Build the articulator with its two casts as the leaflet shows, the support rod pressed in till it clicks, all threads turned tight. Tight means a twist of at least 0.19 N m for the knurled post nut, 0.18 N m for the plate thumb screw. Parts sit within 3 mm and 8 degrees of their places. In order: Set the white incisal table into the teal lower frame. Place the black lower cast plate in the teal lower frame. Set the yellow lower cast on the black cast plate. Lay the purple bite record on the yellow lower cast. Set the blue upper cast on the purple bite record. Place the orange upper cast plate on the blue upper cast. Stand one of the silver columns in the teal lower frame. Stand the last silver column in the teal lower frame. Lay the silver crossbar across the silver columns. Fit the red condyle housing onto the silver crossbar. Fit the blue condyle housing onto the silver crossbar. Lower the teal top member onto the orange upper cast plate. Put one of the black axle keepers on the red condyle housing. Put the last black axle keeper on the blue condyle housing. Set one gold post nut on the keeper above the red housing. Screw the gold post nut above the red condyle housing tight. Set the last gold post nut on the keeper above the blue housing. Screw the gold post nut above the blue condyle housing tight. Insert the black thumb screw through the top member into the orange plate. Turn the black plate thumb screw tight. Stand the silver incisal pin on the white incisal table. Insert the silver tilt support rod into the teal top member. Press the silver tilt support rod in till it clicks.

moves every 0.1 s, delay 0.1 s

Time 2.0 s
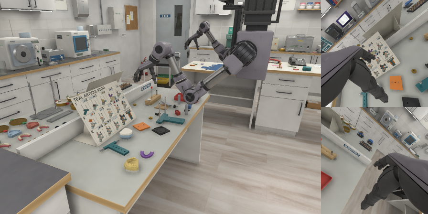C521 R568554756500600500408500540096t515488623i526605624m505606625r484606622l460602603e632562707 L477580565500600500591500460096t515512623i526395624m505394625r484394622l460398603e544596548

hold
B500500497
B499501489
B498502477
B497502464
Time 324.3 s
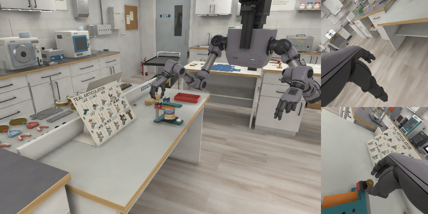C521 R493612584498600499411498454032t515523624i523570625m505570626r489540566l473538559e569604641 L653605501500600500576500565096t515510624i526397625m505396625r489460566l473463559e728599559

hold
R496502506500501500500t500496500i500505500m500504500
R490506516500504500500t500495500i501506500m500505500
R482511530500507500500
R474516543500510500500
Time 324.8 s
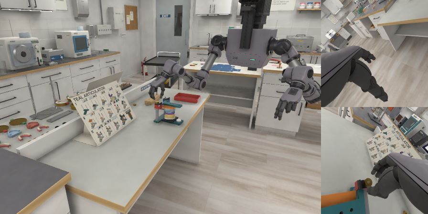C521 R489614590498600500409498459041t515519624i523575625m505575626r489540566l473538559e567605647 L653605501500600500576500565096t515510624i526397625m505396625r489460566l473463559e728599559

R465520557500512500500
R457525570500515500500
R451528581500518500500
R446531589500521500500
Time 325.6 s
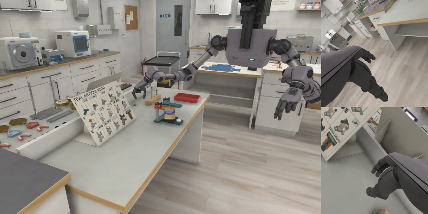C521 R450637653499600500400499507042t515518624i523576625m505575626r489540566l473538559e548595691 L653605501499600500576500565096t515510624i526397625m505396625r489460566l473463559e728599559

R477529538500509501500
R489530518
R497525505501501501500
R500513498
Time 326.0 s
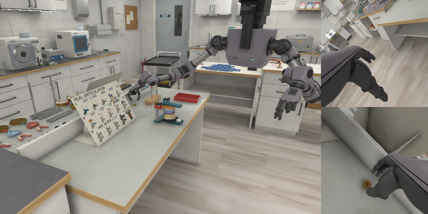C521 R444648664499600500401499515042t515518624i523576625m505575626r489540566l473538559e546594688 L653605501500600500576500565096t515510624i526397625m505396625r489460566l473463559e728599559

R500503498
R501500499500500500500
R501501499
R500505499
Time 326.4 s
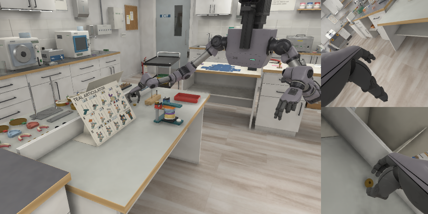C521 R444649664498600500401498515042t515518624i523576625m505575626r489540566l473538559e546595687 L653605501500600500576500565096t515510624i526397625m505396625r489460566l473463559e728599559

R499513499
R500515500
hold
R500501500
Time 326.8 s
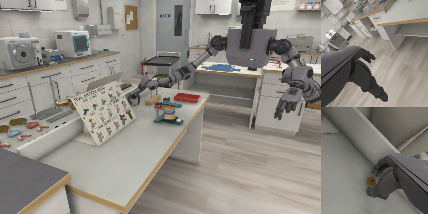C521 R444654664498600500401498515042t515518624i523576625m505575626r489540566l473538559e547595685 L653605501500600500576500565096t515510624i526397625m505396625r489460566l473463559e728599559

hold
hold
Rt500504500i500497500m500496500
Rt500507500i499493500m500493500
Rt500510500i499490500m500490500
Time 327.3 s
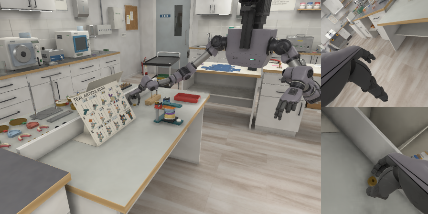C521 R444654664498600500401498515039t515520624i523574625m505573626r489540566l473538559e547595685 L653605501500600500576500565096t515510624i526397625m505396625r489460566l473463559e728599559

Rt500511500i499489500m500489500
Rt500510500i499490500m500494500
Rt500501500i500495500
Rt500502499i500499499m500497498
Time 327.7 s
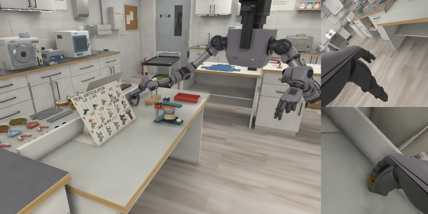C521 R444654664498600500401498515020t515528625i522564626m505564626r489540566l473538559e547595685 L653605501500600500576500565096t515510624i526397625m505396625r489460566l473463559e728599559

R500501500t501508497i500497498m500494497r500500499l500500499
Rt502515496i500495498m500493497r500500497l500500497
Rt502515496
Ri500494499m500493498r500500497
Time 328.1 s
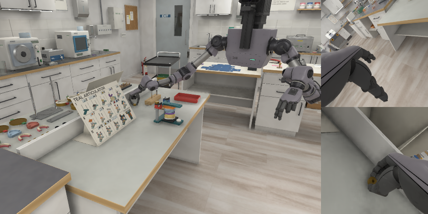C521 R444654664498600500401498515019t515529624i522563625m505563625r489540564l473538557e547595685 L653605501500600500576500565096t515510624i526397625m505396625r489460566l473463559e728599559

Rr500500497l500500498
Rt501513496m500492497l500500498
Rr500500497l500500498
Rr500501497l500501498
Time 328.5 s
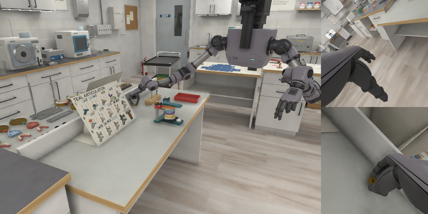C521 R444654664498600500401498515019t515530624i522563625m505564626r489540561l473538555e547595685 L653605501500600500576500565096t515510624i526397625m505396625r489460566l473463559e728599559

R500493500
R500480500r500501498l500501498
R499466500
R499455500r500501498l500501498
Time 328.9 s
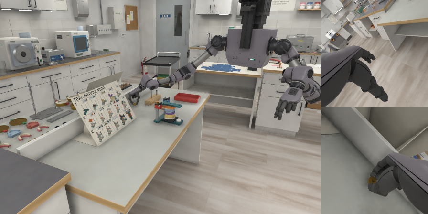C521 R444648664498600500401498515019t515530624i522563625m505563626r488541557l473539553e546594689 L653605501500600500576500565096t515510624i526397625m505396625r489460566l473463559e728599559

R500450500
R500446500
R501445499500499498500
R504441496500496497500
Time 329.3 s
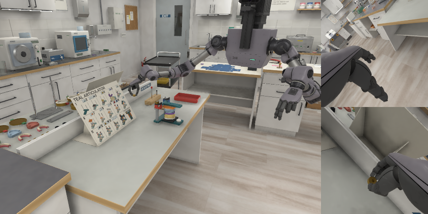C521 R444628664498600500401498515019t515530624i522563625m505563626r488542556l472540551e542588696 L653605501500600500576500565096t515510624i526397625m505396625r489460566l473463559e728599559

R510449490501489493500
R520466482501479487500
R526483475501471484500
R529494473500468484500
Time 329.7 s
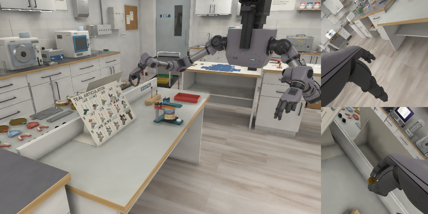C521 R452609657513599504402513488019t515530624i522563625m505563626r488542556l472540551e538580699 L653605501500600500576500565096t515510624i526397625m505396625r489460566l473463559e728599559

R530499473499467485500
R530500473498466487500
R530500472496465489500
R530501473494465490500t500513496r500501500l500501500
